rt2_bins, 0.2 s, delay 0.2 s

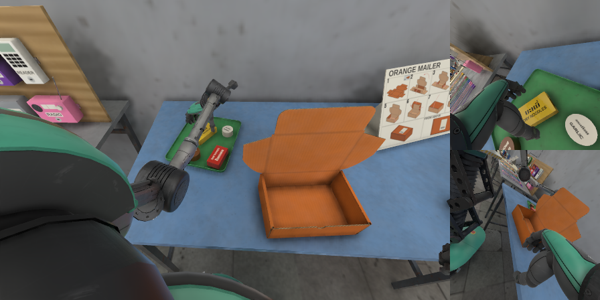R 381 -311 132, 0 20 -98, 3 98 20, 57, tips 15 11 124, 21 83 125, 4 83 125, -13 84 122, -27 86 109. L 544 456 73, 0 1 -100, -13 -99 -1, 86, tips 15 4 125, 21 -97 126, 4 -98 125, -13 -96 122, -27 -97 106. Base. Head 33 46. Camera 89 43 581, 55 38 -74, 54 -84 -3

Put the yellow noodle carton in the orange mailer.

0 128 128 128 128 128 128 103 128 128 128 128 128 128 128 128 128 128 128 128 128 128 128 128 129 114 128 128 128 56 128 127 127 128 129 128 128 129 128 128 128 128 128 128 128 128 128 128 128 128
